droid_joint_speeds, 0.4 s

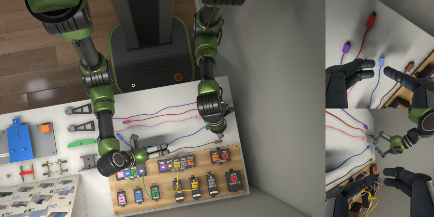R joints -2 12 101 38 -108 -80, 518 -8 115, -7 97 -25, -7 25 97, 13, tips 0 -16 130, 12 15 130, -12 15 130. L joints -12 -6 126 -21 -88 -150, 450 180 36, -2 -1 -100, 92 39 -3, 16, tips 0 16 126, 12 -17 129, -12 -17 129. Torso joints 574. Base. Camera 461 -22 1401, -7 2 -100, 18 98 0

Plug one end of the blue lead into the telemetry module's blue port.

[0.00, 0.00, 0.00, 0.00, 0.00, 0.00, 0.89, 0.000, 0.000, 0.000, 0.000, 0.000, 0.000, 0.000, 0.000, 0.000, 0.03, 0.01, -0.02, 0.00, 0.04, -0.01, 0.83, 0.000, 0.010, 0.008, 0.000, -0.006, 0.004, 0.000, -0.007, 0.005, 0.000, 0.000, 0.000, 0.000]
